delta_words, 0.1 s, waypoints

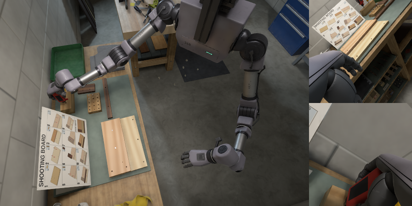R -580 941 564, -4 100 2, -100 -4 -6, 35, tips 4 21 123, 22 69 125, 5 73 126, -13 75 122, -32 67 110. L 231 948 199, 0 100 0, 100 0 -9, 88, tips 15 5 124, 25 -98 126, 5 -98 125, -15 -99 122, -38 -94 107. Base. Camera 1109, 2 87 49, 100 -2 0

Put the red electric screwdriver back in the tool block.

R down 2 away 1 close 13t501501500i500500500l500500500 L right 0 tipaway 0 close 1t501498500i500501500m500500501r500500500l499497499 B500500500
